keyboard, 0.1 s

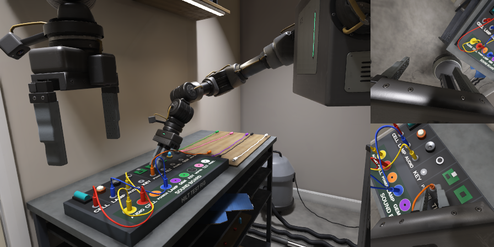R -119 289 783, -46 82 -34, -59 0 81, 22. L -138 80 320, 0 100 0, 25 0 97, 110. Base. Camera 364, -1 19 98, 100 5 0

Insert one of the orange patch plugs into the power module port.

R> d9 r11 w9
